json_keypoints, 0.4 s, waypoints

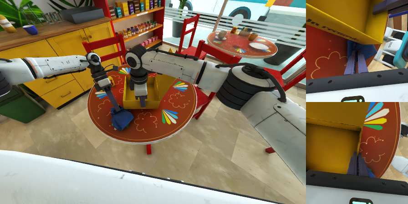R 457 118 823, 0 0 -100, -96 -27 0, 3. L 428 258 792, -41 -40 -82, -58 -58 57, 6. Base. Head 9 52. Camera 145 13 1253, 61 10 -78, 16 -99 0
{"right": {"points": [456.6, 117.6, 942.7, 468.1, 121.1, 822.7, 446.1, 114.9, 822.6]}, "left": {"points": [476.5, 306.4, 890.1, 419.9, 250.3, 799.5, 435.1, 265.6, 784.3]}, "base": [0.0, 0.0, 0.000], "head": [0.165, 0.900]}

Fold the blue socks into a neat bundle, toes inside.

{"right": {"points": [462.4, 100.2, 944.5, 474.3, 104.8, 824.6, 450.9, 96.7, 824.5]}, "left": {"points": [476.5, 306.4, 890.2, 420.0, 250.6, 799.3, 435.1, 265.7, 784.4]}, "head": [0.163, 0.900]}
